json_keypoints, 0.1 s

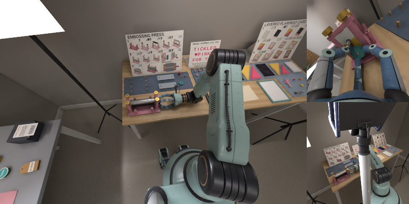R 380 107 47, 1 100 -7, 38 -6 -92, 27, tips 0 -21 145, 19 11 146, -19 11 146. Base. Camera 37 200 694, 47 -7 -88, -14 -99 0
{"arm": {"points": [379.5, -12.9, 54.9, 371.3, 108.3, 68.9, 389.4, 105.3, 25.1], "thumb": [0.0, -21.0, 145.2], "index": [18.8, 11.1, 146.0], "middle": [-19.2, 11.4, 145.6]}, "base": [0.0, 0.0, 0.000]}

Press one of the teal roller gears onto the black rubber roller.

{"arm": {"points": [379.2, -7.8, 55.0, 373.8, 113.0, 62.2, 386.3, 110.9, 31.8], "thumb": [0.0, -6.8, 138.6], "index": [-0.5, -1.7, 135.0], "middle": [0.5, 0.9, 134.7]}, "base": [0.2, -0.2, 0.000]}
